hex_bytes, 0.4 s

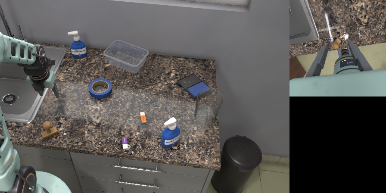R -353 849 761, 2 99 16, 99 0 -12, 54. Camera 1049, 2 75 67, 100 -2 0

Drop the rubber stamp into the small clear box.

5B3715B0D7FC89D7FD533
